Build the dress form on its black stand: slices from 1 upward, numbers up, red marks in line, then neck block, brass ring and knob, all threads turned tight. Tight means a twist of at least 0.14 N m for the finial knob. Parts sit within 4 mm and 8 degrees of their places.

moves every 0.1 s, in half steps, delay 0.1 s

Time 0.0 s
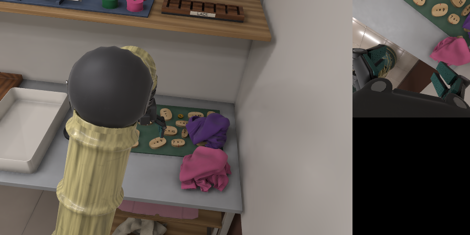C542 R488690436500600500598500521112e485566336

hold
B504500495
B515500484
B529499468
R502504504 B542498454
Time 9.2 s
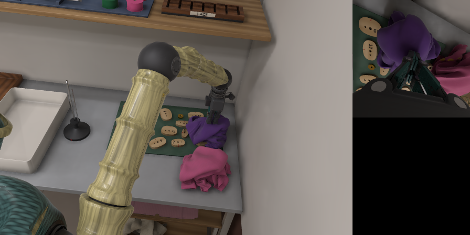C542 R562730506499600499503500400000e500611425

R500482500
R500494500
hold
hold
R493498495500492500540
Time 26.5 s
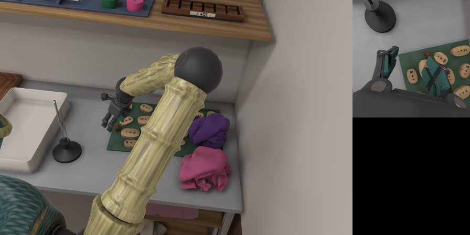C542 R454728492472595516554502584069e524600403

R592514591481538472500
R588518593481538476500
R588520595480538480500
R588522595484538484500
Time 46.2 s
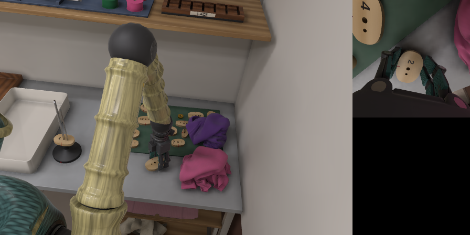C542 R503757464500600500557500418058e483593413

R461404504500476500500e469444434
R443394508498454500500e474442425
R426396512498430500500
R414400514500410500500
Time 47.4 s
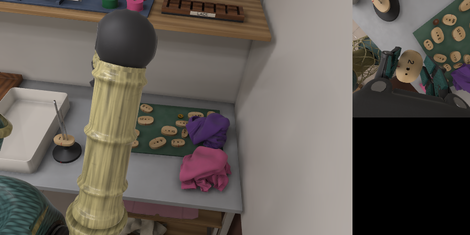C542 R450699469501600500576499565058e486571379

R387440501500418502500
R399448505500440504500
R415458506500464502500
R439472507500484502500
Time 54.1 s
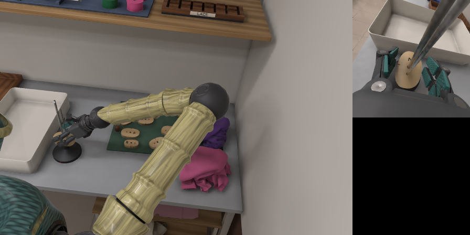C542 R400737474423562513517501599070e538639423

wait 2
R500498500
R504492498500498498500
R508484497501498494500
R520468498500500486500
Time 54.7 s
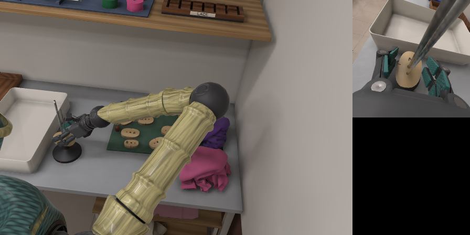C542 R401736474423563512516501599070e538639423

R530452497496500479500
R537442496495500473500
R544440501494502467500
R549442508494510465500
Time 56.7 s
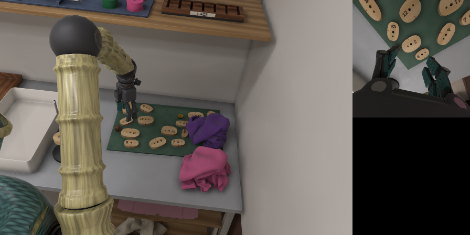C542 R466726503499600499552500415070e451590411

R527576509502584498500e511540542
R520576504502566498500e514538538
R510570501500540500500
R502552500500520500500
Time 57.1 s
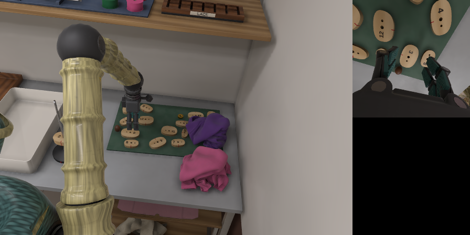C542 R472742505499600499498499400070e450600421

R502532500
R502514500
R500506500
hold
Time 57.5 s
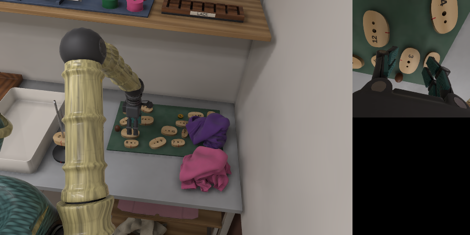C542 R472748505499600499492499400070e450604425

hold
R500498498500500498460
R500498498500500498460
R498500500500500500460
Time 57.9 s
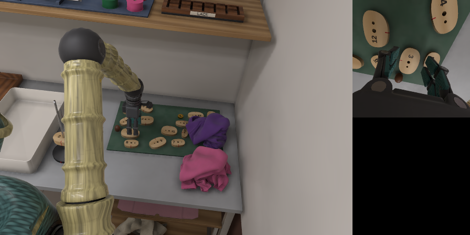C542 R472748505500600500492500400056e450604425

R500500500500500500471
hold
hold
R498500500
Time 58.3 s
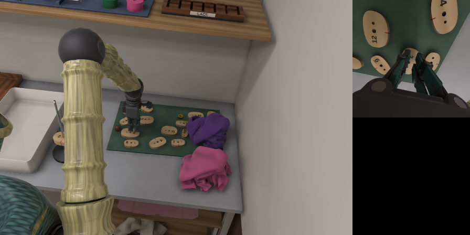C542 R472749505500600500492500400015e449605425

hold
hold
R496500500
R492500499e512496499
R486508500e520498502
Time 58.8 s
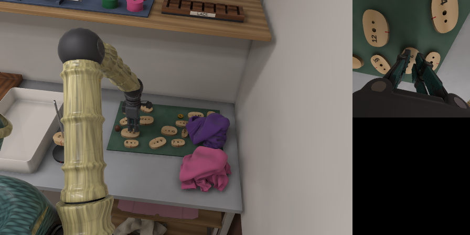C542 R471749505500600500492500400015e449605425

R480520500e511506507
R480528500e499514512
R486526500e497514512
R494520499e499510508
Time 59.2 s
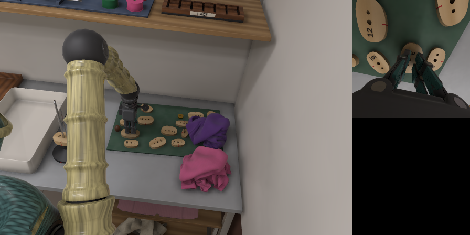C542 R467753505500600499492499400015e451606426

R498512498e500506504
R500506500e500504502
R500504502e500502502
R499504506e500504504
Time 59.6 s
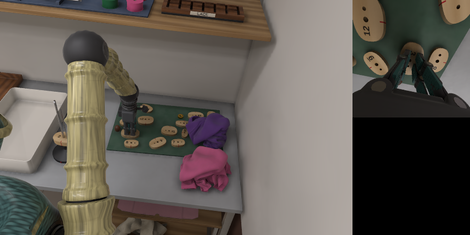C542 R467755505500600500492500400015e451607428

R501504512e499506506
R501504512e499508506
R499504506e498506504
R500500504e496502500
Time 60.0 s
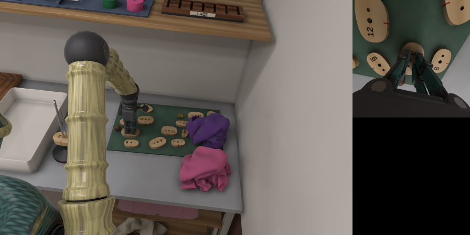C542 R467755507500600499492499400015e452608429

R500492502e496496496
R508480501e503488490
R520466498e510480485
R522468499e512482487
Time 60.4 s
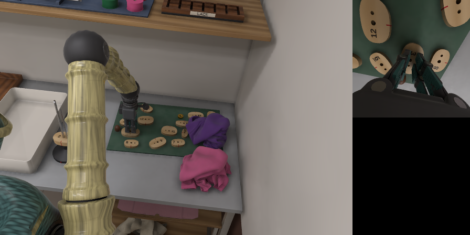C542 R468752507500600500492500400015e452607428

R516480500e509488491
R510490501e504494496
Re502498498
hold
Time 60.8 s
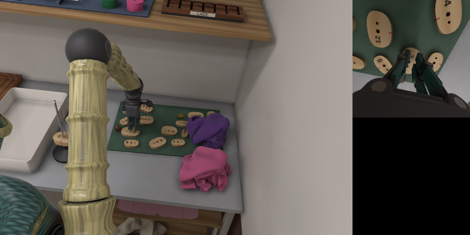C542 R472748507500600500492500400015e454605426

hold
R500500500500500500540
R498500500502500500540
R498500500502500500540
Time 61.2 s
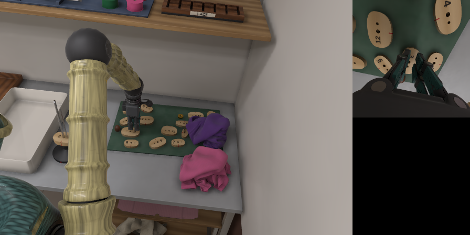C542 R472748507500600500492500400022e454605426

R500500498500500500534
hold
R500500500
hold
hold
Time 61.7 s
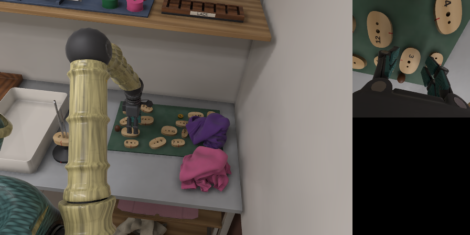C542 R472749507500600500492500400065e454605426

hold
R500502500
R500508500
R500520498500498500500
R498530498
R498534500
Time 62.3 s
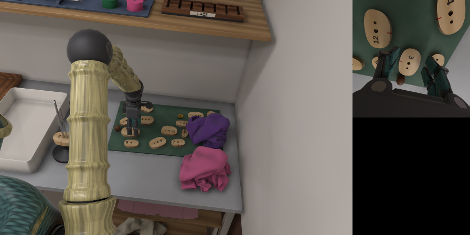C542 R472752507500600500493500400065e454606427

R500532500
R500524500
R500512500
hold
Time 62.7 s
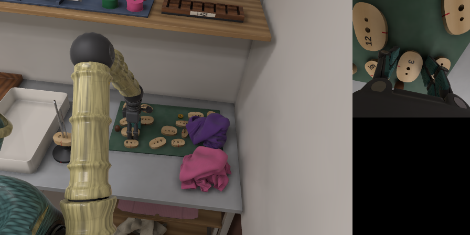C542 R472758507500600500493500400065e455610430

hold
hold
R500500500500500500483
hold
hold
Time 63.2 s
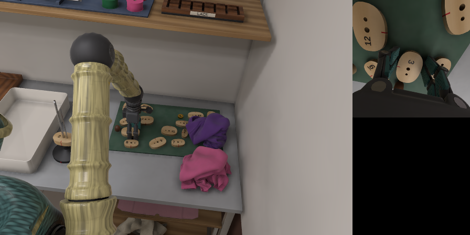C542 R472758507500600500493500400061e455610430

hold
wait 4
R500496500
R500488500
R498470498
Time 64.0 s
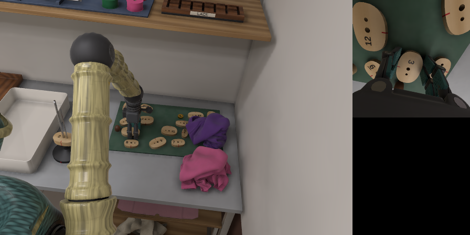C542 R472758507500600500493500400057e455610430

R495448493
R491430489500492500500
R487422486498478500500
R484424484498456500500
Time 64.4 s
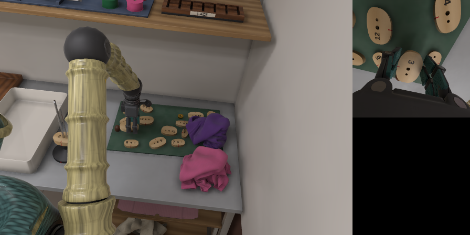C542 R470746506500600501498501400057e453603424

R478426483498430500500
R472428481498414502500
R466430478498408502500
R461432475500404500500
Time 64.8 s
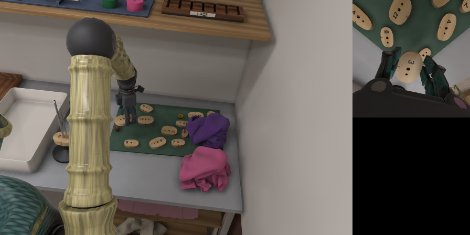C542 R465729501500600500551500414057e460592414

R455434471500404500500
R452438466498404502500
R452440464498404502500
R450442462498404500500e565478463
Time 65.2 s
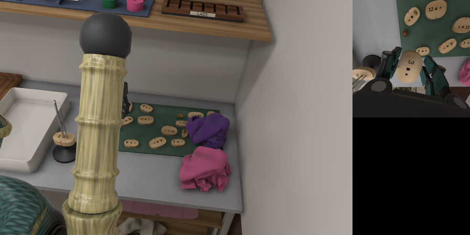C542 R455715495500600500596499471057e471583404

R444442457498404500500
R441442455498404502500
R441446453498404502500
R441448451498404502500
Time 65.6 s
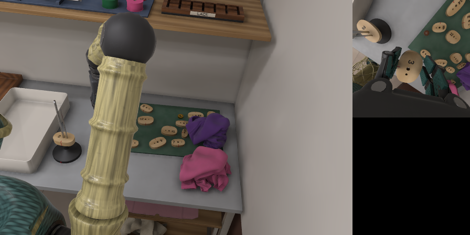C542 R443702485501600500590499544057e484579395

R439448451498404502500
R441450453500412502500
R439450455500422500500e539506494
R438452465498442500500
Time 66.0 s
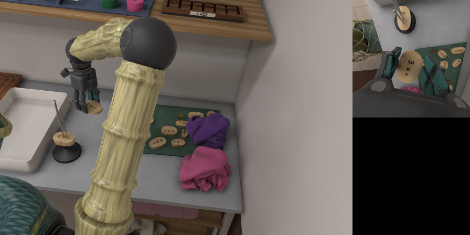C542 R430691475501600500540499592057e495578391

R440458477498466502500
R451470488498486502500
R470482497
R486492500
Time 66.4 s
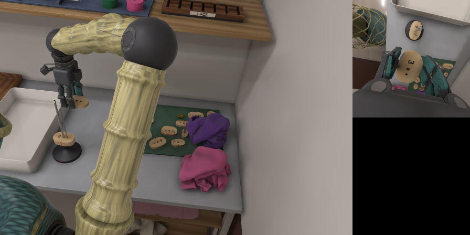C542 R418683470501600499518500598057e495578390

R496498502500500500500
hold
hold
hold
hold
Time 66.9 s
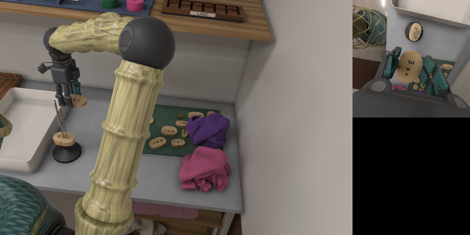C542 R417682470501600499518500598057e494578391

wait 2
R494498499
R488498501
R469500505
R451500508
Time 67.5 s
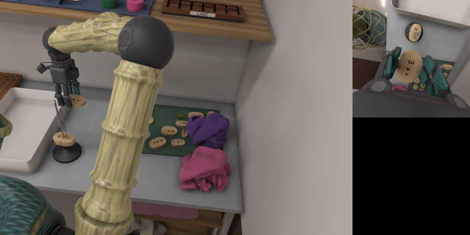C542 R416682471501600499518500598057e493578391

R436500513
R430500512
R438500511
R453502509
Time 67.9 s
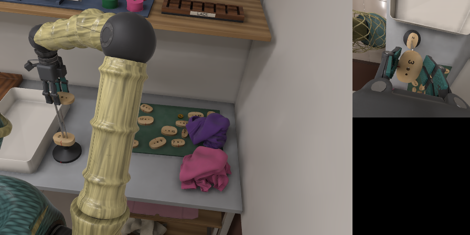C542 R403682473501600499518501598057e482579396

R471504505
R488508503
R496512500
R500512500
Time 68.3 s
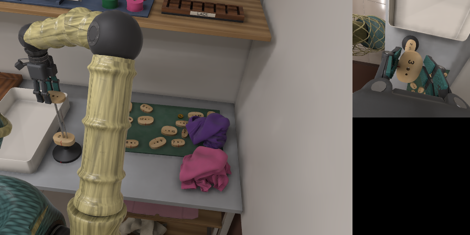C542 R396683475501600499518501598057e477580398

R500512500
R500512500
R500510500
R500506500
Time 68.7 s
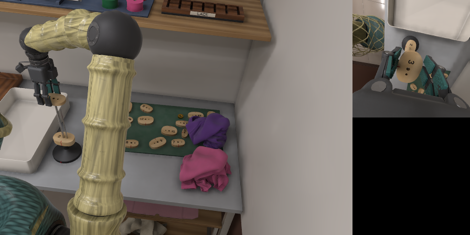C542 R396686475501600499518500598057e476580399

hold
R500502498
hold
hold
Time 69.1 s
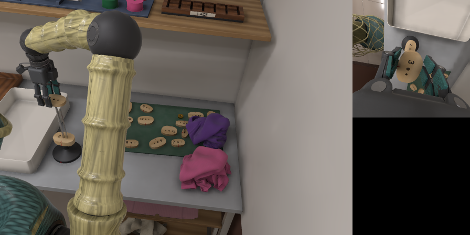C542 R396687474501600499518500598057e476581399

hold
R498504500500500500507
R498512500e503506508
R500526500
R500540500
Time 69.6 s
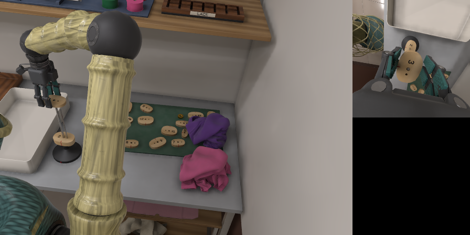C542 R396688474501600500518500598057e476581400

R500546500501500506500
R502540500502500514500
R504532498505500531500
R506530499507500543500
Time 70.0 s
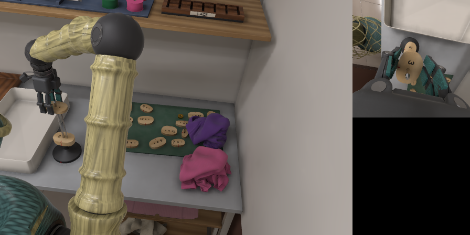C542 R396697475496600500518500598057e479584403

R506524499508500549500
R506522497508500551500
R508520499508500551500
R508522499508500551500
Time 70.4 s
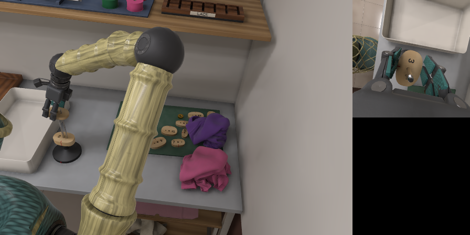C542 R398703474463593506518500598057e504593407

R508526499506500551500
R508532499506500549500
R506542499506500539500
R504556498505500529500
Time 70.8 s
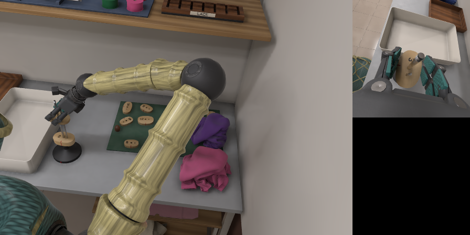C542 R400709474432572511517501598057e532616412

R500570498
R498580498
R498572500500498500500
R498558500
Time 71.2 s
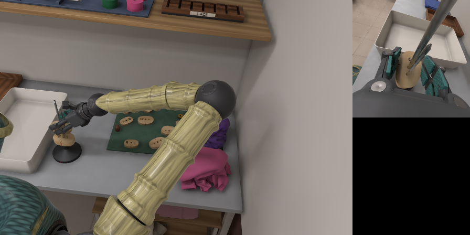C542 R400724474423562513517501598057e541634418

R500540500500500500500
R500526498
R498516498
R498510500
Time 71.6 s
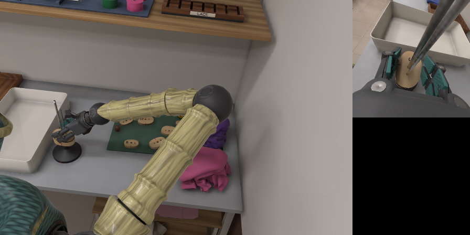C542 R400733474423562513517501599057e541640421

hold
hold
R498508500498500500512
hold
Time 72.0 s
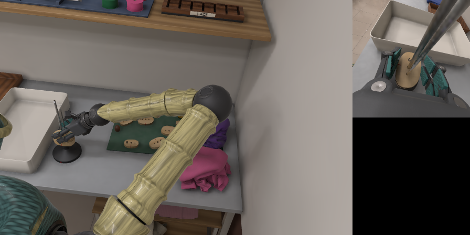C542 R400734474423562513517501599058e540640422

hold
R500500500
R500498498
hold
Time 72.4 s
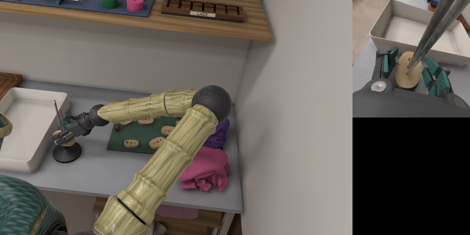C542 R400735474423562512517501599070e540641422

R502498498500500498500
R508496497500500496500
R525492495499500492500
R547488493498500484500
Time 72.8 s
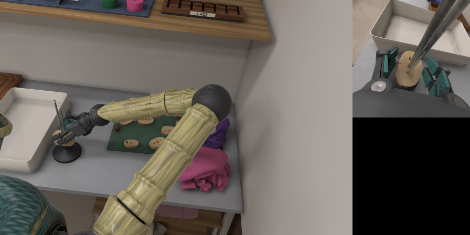C542 R401734474423563513517501599070e540639421

R569484496497500475500
R583482495495500469500
R591484500494508467500e478404445
R594488507492522465500e454388444
